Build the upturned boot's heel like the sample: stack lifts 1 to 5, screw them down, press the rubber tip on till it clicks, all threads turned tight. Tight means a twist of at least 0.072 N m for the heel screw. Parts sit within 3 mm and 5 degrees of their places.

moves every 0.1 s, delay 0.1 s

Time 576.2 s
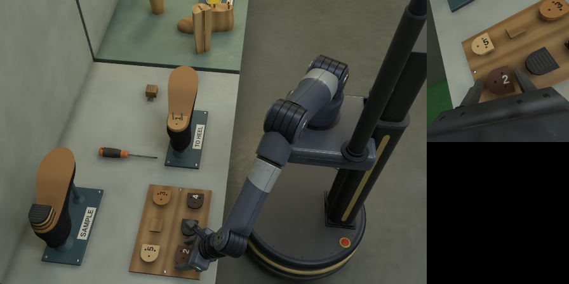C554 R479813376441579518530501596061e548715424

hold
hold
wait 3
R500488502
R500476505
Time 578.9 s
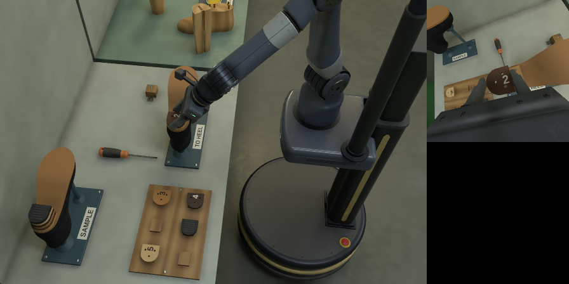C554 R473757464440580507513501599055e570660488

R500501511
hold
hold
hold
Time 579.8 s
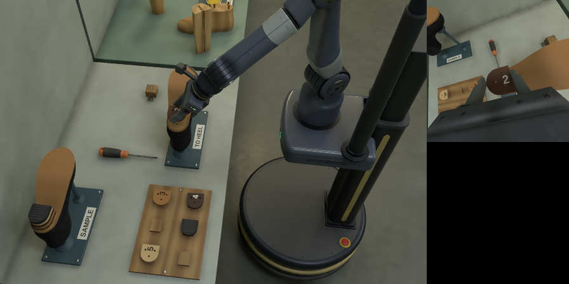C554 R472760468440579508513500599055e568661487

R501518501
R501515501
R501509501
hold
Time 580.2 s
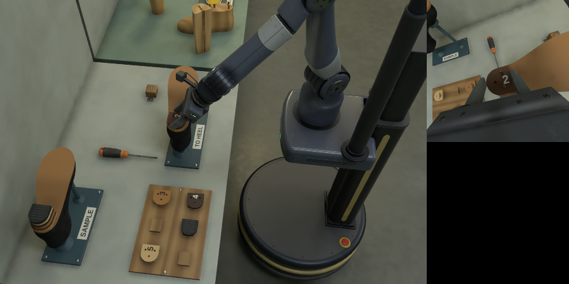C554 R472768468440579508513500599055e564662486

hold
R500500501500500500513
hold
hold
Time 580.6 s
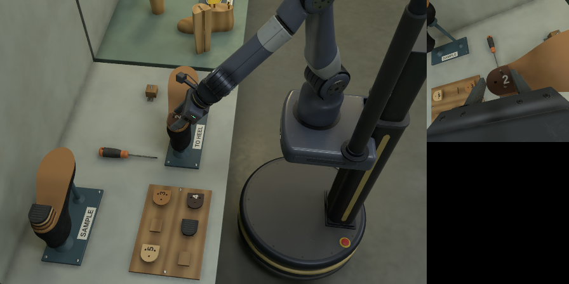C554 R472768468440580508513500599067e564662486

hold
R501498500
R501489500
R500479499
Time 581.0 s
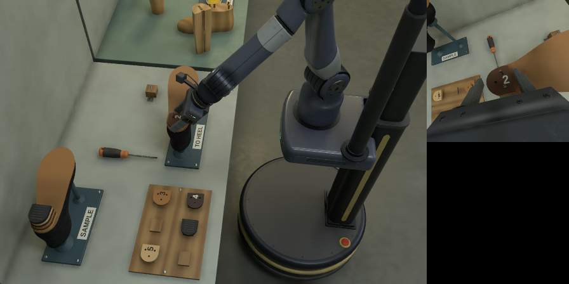C554 R472766468440579508513500599068e565662486

R497473490
R493473478
R489484465
R486496456500500499505
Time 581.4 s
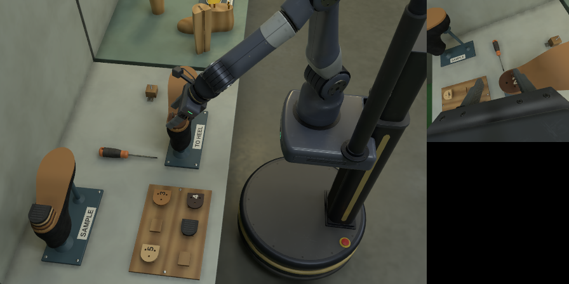C554 R469756459440579508513500599068e567661485

R484506453
R486514456
R488525462500499500500
R491536469
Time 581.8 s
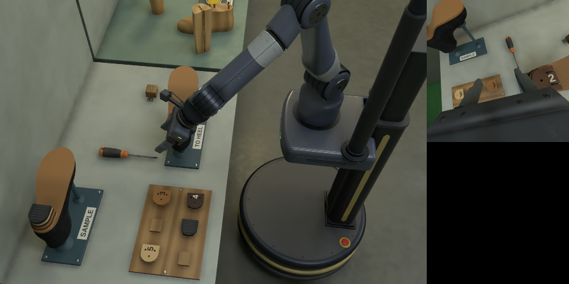C554 R462763439441580508513499599073e555668473

R494544478499499499500
R496547485
R497549488
R498549488
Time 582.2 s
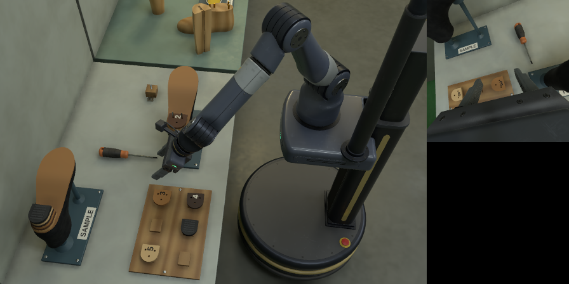C554 R460783431442581507512500599073e544678463

R498547489
R498543490500500499500
R499531493
R500519496
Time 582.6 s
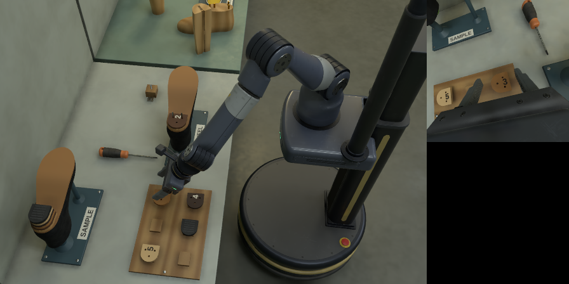C554 R459802426442581508512500599073e536689455

R501507499
R501502500
hold
hold
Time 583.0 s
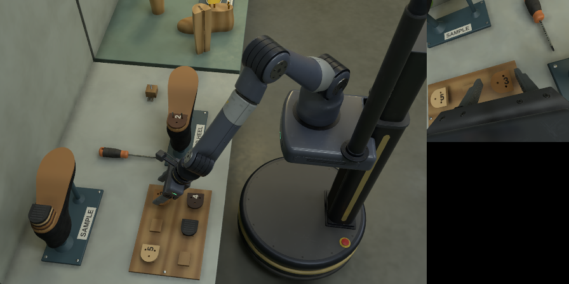C554 R459804426442581507512500599073e535691454

R501505501
R501511501
R501515501
R502515501
R501512501
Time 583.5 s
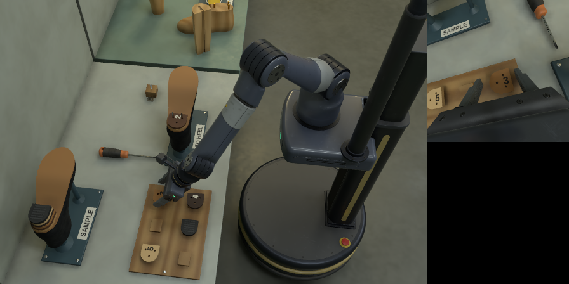C554 R459810426442581507512500599073e533695452

R501509501
hold
hold
hold
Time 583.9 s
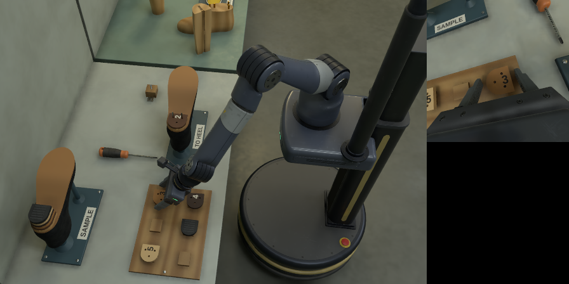C554 R459813426442581507512500599073e532696451

R501499500500500500468
hold
hold
hold
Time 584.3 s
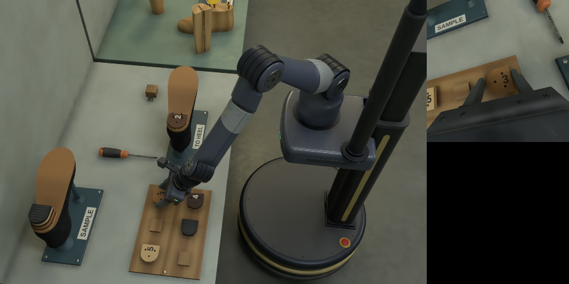C554 R459813426442581507512500599055e532696451

hold
hold
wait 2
R500489501
R501477502
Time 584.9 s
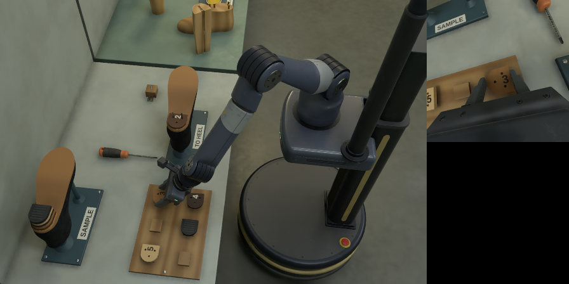C554 R459811425442581507512500599054e533695452

R502464505
R503455508
R503450510
R503449512
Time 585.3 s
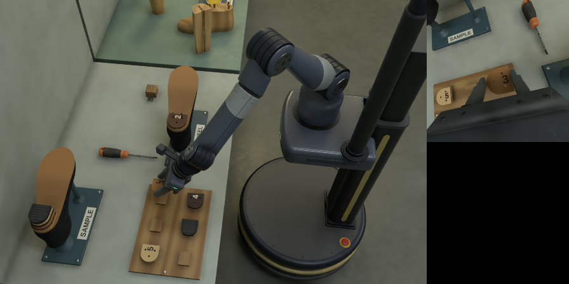C554 R460793428442581507512500599054e540684459

R503449513
R504448513
R505449514
R505451517
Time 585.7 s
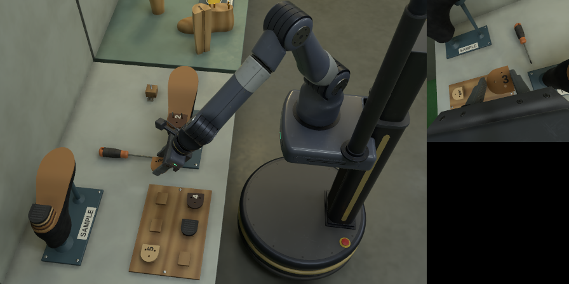C554 R461770434442581507512500599054e551672468

R507458526
R511466535
R514479544
R516492548
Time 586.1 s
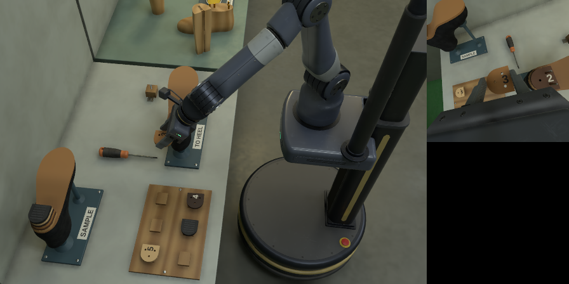C554 R466756448442581507512500599054e562664480

R516500548
R514503543
R511503533500501500500
R507502521
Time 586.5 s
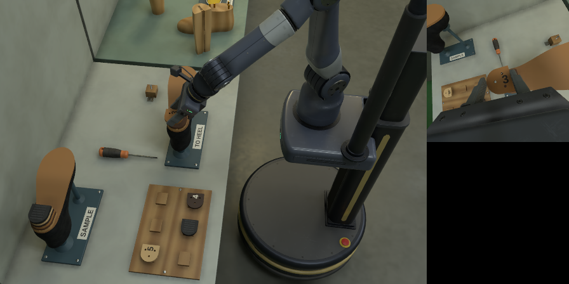C554 R472757466442581507512500599054e569660488

R503501509
hold
hold
R500504500
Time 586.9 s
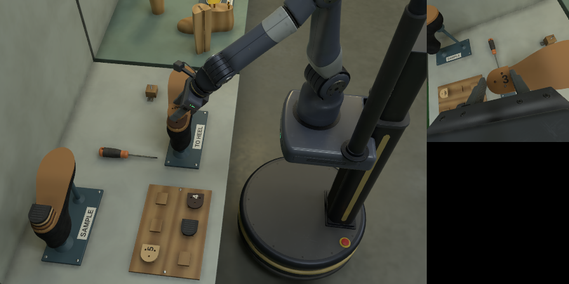C554 R473757468442581508513500599054e570660489

R500508500
R500512500
R501515501
R501515501
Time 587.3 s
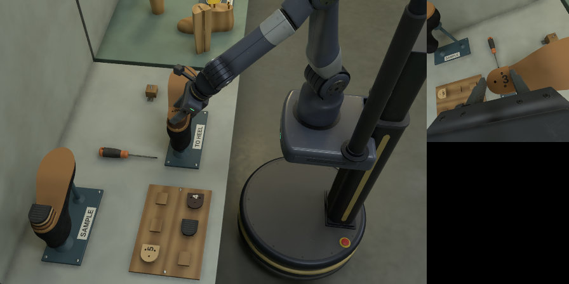C554 R472763468442581507513500599054e567661487

R501512501
R501508500
hold
hold
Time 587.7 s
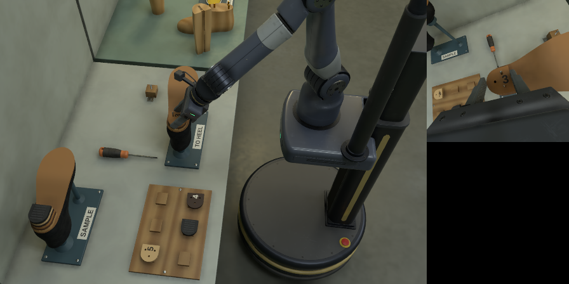C554 R472766468442581508513500599054e565662486

R500500501500500500513
hold
hold
hold
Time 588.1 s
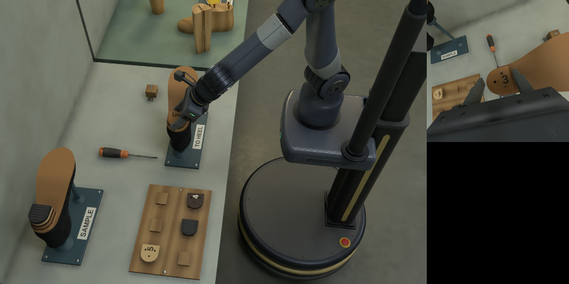C554 R472766468442581508513500599067e565662486

R501497501
R501489500
R501480498
R505477485
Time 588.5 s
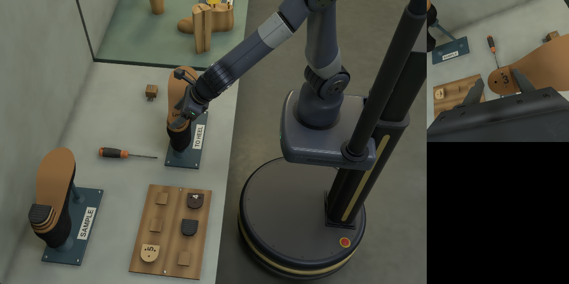C554 R472762468442581508513500599067e567661487

R509479471500499500500
R512488459
R514498453499499499505
R514507452
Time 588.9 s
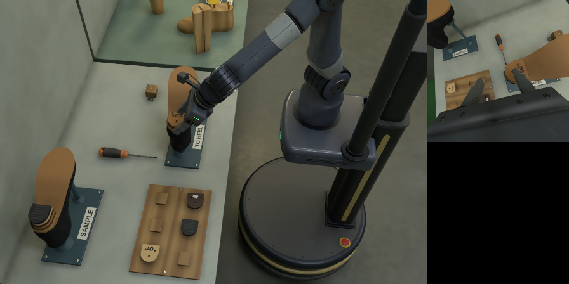C554 R477756451443582507512500599069e570661484

R513515454500499499500
R512526460500499499500
R510536468499499499500
R508544477499498499500
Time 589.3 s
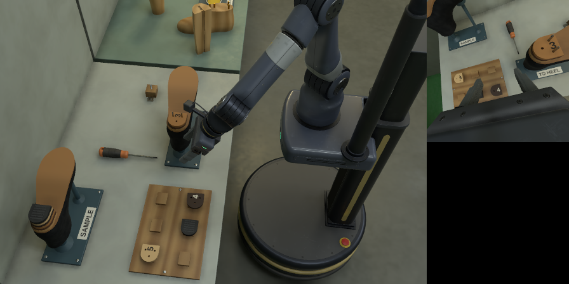C554 R482767433444582506511500599072e564665472

R507547484
R506549487500499499500
R505549488
R505546489499499499500
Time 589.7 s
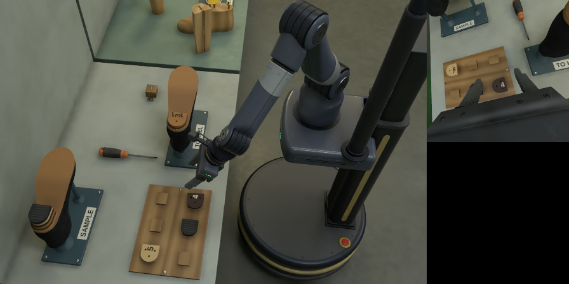C554 R484789426445583506509499600072e554674460

R505542490
R504531493
R503520496500499500500
R502508499
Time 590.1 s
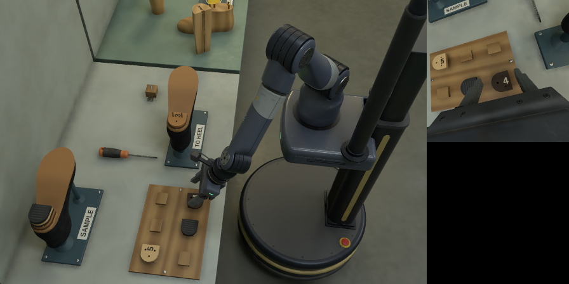C554 R486803422445583504508500600072e548682452

R501502500
hold
hold
R500505501
R500512501
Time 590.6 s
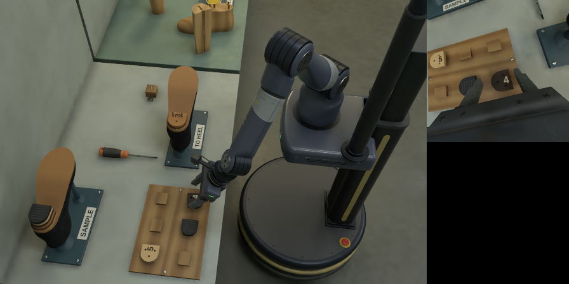C554 R486804422445583504507500600072e548683451

R500516501
R500515501
R501512501
R501509501
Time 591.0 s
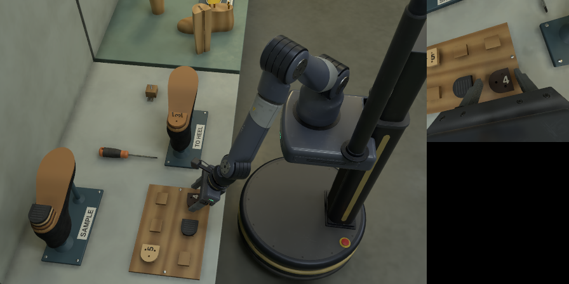C554 R486811422445583504507500600072e545688448

hold
R500501501
hold
R500499501500500500468
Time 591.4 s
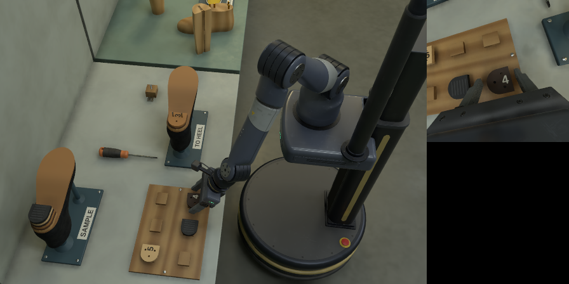C554 R486813422445583504507500600072e544689447

hold
R501499501
hold
hold
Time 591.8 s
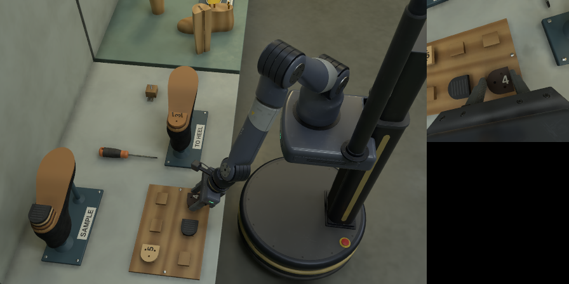C554 R486813423445583504507500600053e544688447

hold
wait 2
R500488501
R500475502
R499463505
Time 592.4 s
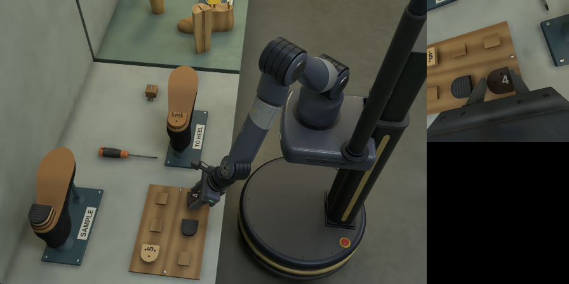C554 R486808423445583504507500600053e546685450

R498455508500501500500
R497450511
R496449513500502500500
R496449513
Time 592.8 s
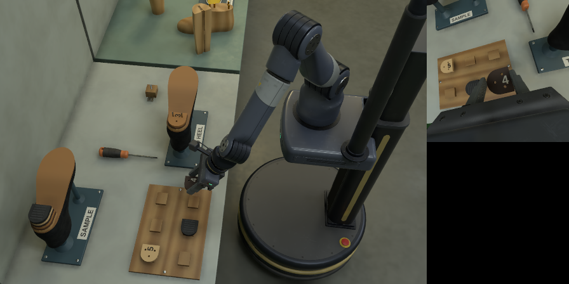C554 R484787427445583505509500600053e555673461

R496448513500502500500
R495449516
R494451520500501500500
R491458529500502500500
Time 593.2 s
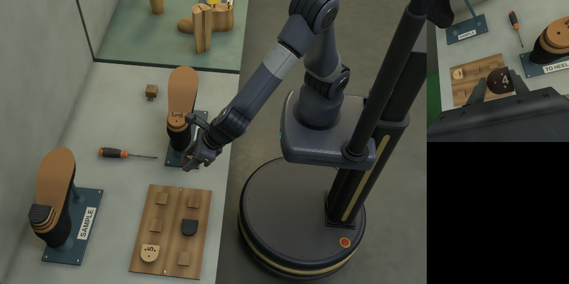C554 R482765434445584506511500599053e565664474

R489468538
R487482546
R486494551
R486502551
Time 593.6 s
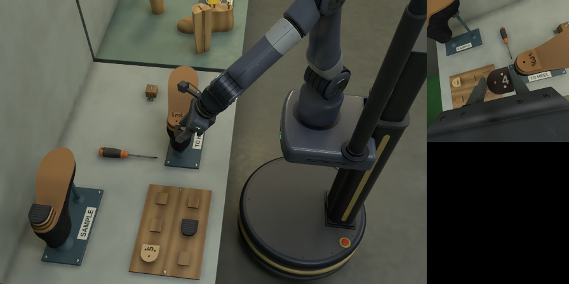C554 R476756453446584506512500599053e570661484

R487503546
R491503535
R495502521
R498501510
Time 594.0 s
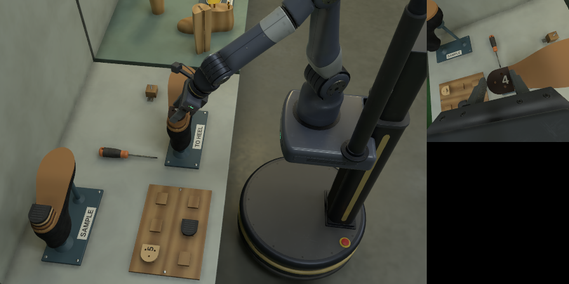C554 R472757468446584506512500599053e569660489

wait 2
R501499500
hold
R501503500
R500507500500501500500
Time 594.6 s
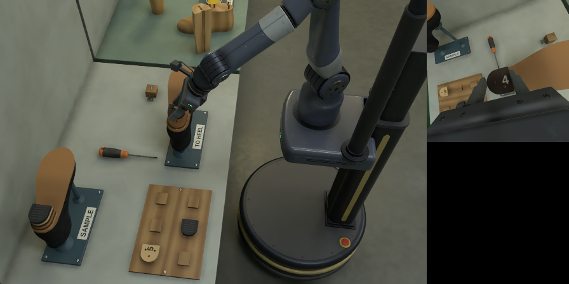C554 R472758469446584507513500599053e569660489

R500510500
R501511501
R501511501
R500510501
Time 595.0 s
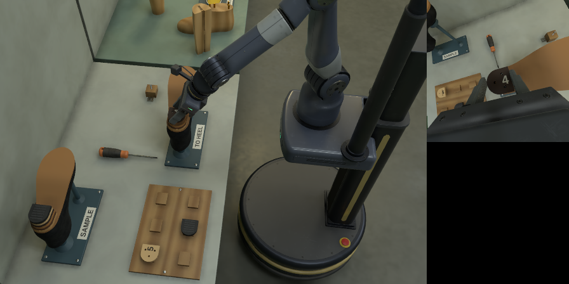C554 R472762468446584507513500599053e566661487

R501506501
hold
hold
R500500500500500500514
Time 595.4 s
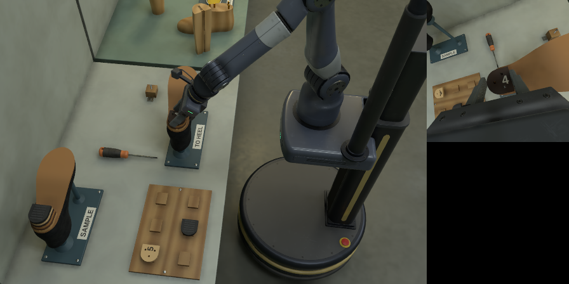C554 R472764468446584507513500599053e565662487

hold
hold
R501499501
R501493501
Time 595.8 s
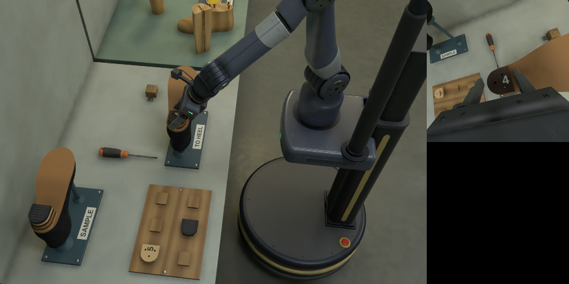C554 R472765468446584507513500599067e565662487

R500483500
R498479490
R494483472
R490490457500500501500
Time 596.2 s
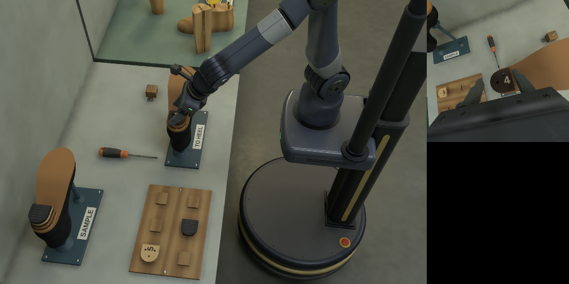C554 R471758465446584507513500599067e567661486

R488497450
R488503449500499501504
R489509449500499502500
R490515453
